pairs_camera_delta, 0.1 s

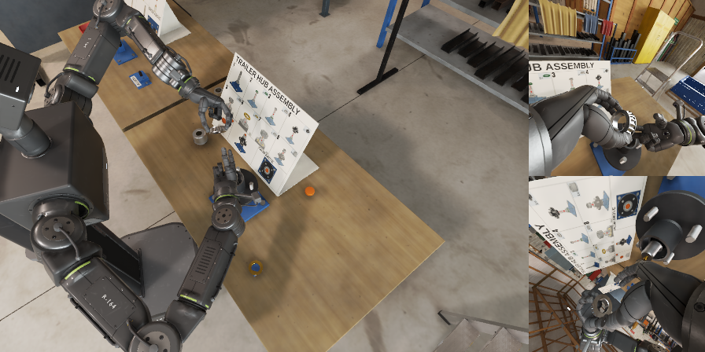R -105 -63 847, -18 -98 0, 1 0 100, 64, tips 13 1 105, 20 78 106, 5 78 105, -8 33 56, -18 33 50. L -130 -134 852, 17 98 2, -95 17 -27, 37, tips 13 -14 104, 20 -63 105, 6 -64 105, -8 -36 47, -18 -35 43. Base. Camera 936, -3 -54 -84

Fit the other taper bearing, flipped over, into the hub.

R: position x=+0 y=+0 z=+0 rotation rx=-0.1 ry=+0.0 rz=-0.1 grip=-1 thumb thumb_x=+0 thumb_y=+0 thumb_z=+0 index index_x=+0 index_y=+0 index_z=+0 middle middle_x=+0 middle_y=+0 middle_z=+0 ring ring_x=+0 ring_y=+0 ring_z=+0 little little_x=+0 little_y=+0 little_z=+0 | L: position x=+12 y=+6 z=-8 rotation rx=-1.4 ry=-0.3 rz=-0.5 grip=-14 thumb thumb_x=+1 thumb_y=-15 thumb_z=-3 index index_x=-1 index_y=+8 index_z=-2 middle middle_x=+0 middle_y=+7 middle_z=-2 ring ring_x=+0 ring_y=+0 ring_z=+0 little little_x=+0 little_y=+0 little_z=+0 | base forward=+0 left=+0 turn_left=+0.0
